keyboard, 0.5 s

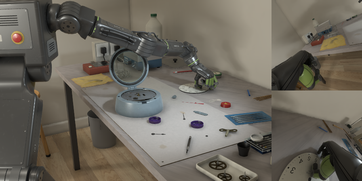R 318 556 1567, -1 100 3, 89 2 -45, 20, tips 17 23 107, 17 71 108, 6 44 74, -10 40 66, -21 39 59. L -525 503 1690, 34 93 14, -52 31 -80, 3, tips 17 -34 107, 18 -60 107, 6 -43 74, -10 -40 66, -21 -39 59. Base. Camera 554, -1 33 94, 100 4 0

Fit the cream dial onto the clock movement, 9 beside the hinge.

R> f5
